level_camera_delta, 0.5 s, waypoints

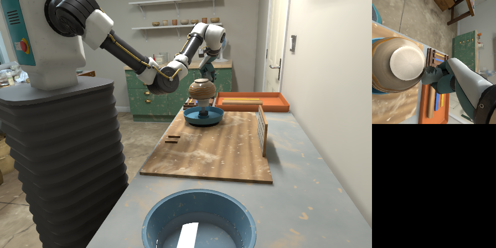R 118 218 1128, 40 91 13, -69 20 70, 0, tips 16 46 121, 22 58 125, 4 56 125, -13 51 122, -28 54 109. Base. Camera 412, -2 36 93, 100 5 0

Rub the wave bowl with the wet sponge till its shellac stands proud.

R521498484500511500500t502521489i498483493m500492496 B500500500
